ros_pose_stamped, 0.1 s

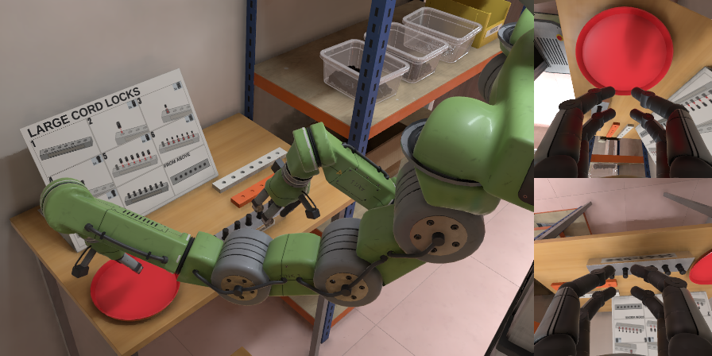R 444 36 129, 38 -11 -92, 26 96 0, 21, tips 18 -19 147, 18 18 146, -18 19 147, -18 -19 147. L 607 303 104, 3 -45 -89, 100 7 0, 21, tips 18 19 146, 18 -19 146, -18 -18 146, -18 19 147. Base. Camera -24 780 943, 42 -64 -64, -81 -58 4
right_pose: {position: {x: 0.4442, y: 0.0363, z: 0.1286}, orientation: {x: 0.130, y: 0.970, z: -0.029, w: 0.202}}
right_gripper: {position: 0.0215}
right_thumb: {thumb_x: 0.0181, thumb_y: -0.0191, thumb_z: 0.1466}
right_index: {index_x: 0.0184, index_y: 0.0184, index_z: 0.1461}
right_middle: {middle_x: -0.0184, middle_y: 0.0189, middle_z: 0.1470}
right_ring: {ring_x: -0.0184, ring_y: -0.0186, ring_z: 0.1467}
left_pose: {position: {x: 0.6066, y: 0.3026, z: 0.1045}, orientation: {x: 0.665, y: 0.709, z: -0.159, w: 0.171}}
left_gripper: {position: 0.0214}
left_thumb: {thumb_x: 0.0183, thumb_y: 0.0185, thumb_z: 0.1461}
left_index: {index_x: 0.0184, index_y: -0.0189, index_z: 0.1462}
left_middle: {middle_x: -0.0184, middle_y: -0.0184, middle_z: 0.1464}
left_ring: {ring_x: -0.0184, ring_y: 0.0188, ring_z: 0.1466}
base: {forward: 0.0000, left: 0.0000, turn_left: 0.000}

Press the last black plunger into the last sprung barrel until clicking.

right_pose: {position: {x: 0.4355, y: 0.0438, z: 0.1179}, orientation: {x: 0.096, y: 0.975, z: -0.020, w: 0.197}}
right_gripper: {position: 0.0223}
right_index: {index_x: 0.0184, index_y: 0.0192, index_z: 0.1457}
right_middle: {middle_x: -0.0184, middle_y: 0.0190, middle_z: 0.1469}
right_ring: {ring_x: -0.0184, ring_y: -0.0189, ring_z: 0.1468}
left_pose: {position: {x: 0.6065, y: 0.3027, z: 0.1046}, orientation: {x: 0.665, y: 0.710, z: -0.159, w: 0.171}}
left_gripper: {position: 0.0215}
left_thumb: {thumb_x: 0.0183, thumb_y: 0.0191, thumb_z: 0.1460}
left_index: {index_x: 0.0184, index_y: -0.0191, index_z: 0.1463}
left_middle: {middle_x: -0.0184, middle_y: -0.0182, middle_z: 0.1467}
left_ring: {ring_x: -0.0184, ring_y: 0.0189, ring_z: 0.1466}
base: {forward: -0.0001, left: -0.0001, turn_left: 0.000}
